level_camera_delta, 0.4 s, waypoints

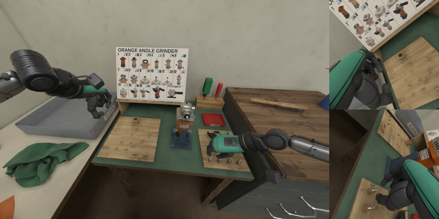R 214 457 242, -1 98 18, -96 -6 27, 9, tips 15 29 124, 16 64 125, 6 44 74, -10 40 66, -22 39 59. L -225 275 317, 0 100 0, -9 0 -100, 15, tips 17 -26 106, 17 -69 107, 6 -44 74, -10 -40 66, -21 -39 59. Base. Head 0 31. Camera 518, 0 64 77, 100 0 0

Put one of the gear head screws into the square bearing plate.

R496518503501500499501t500500500i500500500m500500500r500500500l500500500 L500500500500500500501t500501500i500500500m500500500r500499500l500500500 B500500500
